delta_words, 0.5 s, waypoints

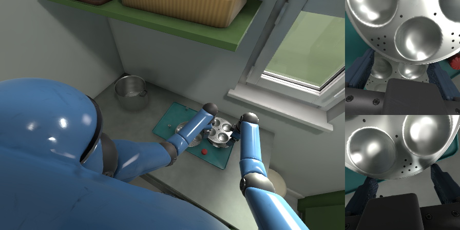R 368 801 406, 1 100 9, 64 -8 77, 94. L 199 801 466, 4 100 8, 1 8 -100, 94. Base. Camera 888, 0 81 59, 100 0 0

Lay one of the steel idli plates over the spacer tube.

R left 88 up 77 away 2 ccw 1 tipleft 1 L left 79 up 77 near 1 cw 1 tipright 1 close 1 B500500500
